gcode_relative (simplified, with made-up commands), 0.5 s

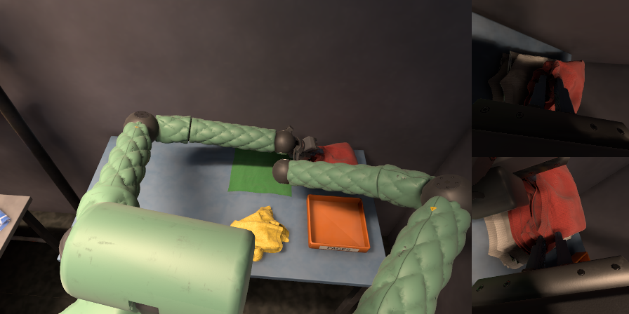R 821 25 68, 71 -42 -56, 20 -64 74, 18. L 920 85 65, 65 -48 -59, 23 -62 75, 15. Base. Camera 24 -142 1097, 52 37 -77, 57 -82 -1

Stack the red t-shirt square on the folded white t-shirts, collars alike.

T1 G91 G1 X3.4 Y-3.5 Z0.1 A0.0 B0.0 C0.0 S0.0
T2 G91 G1 X2.9 Y-4.2 Z-0.4 A0.0 B0.0 C0.0 S3.4
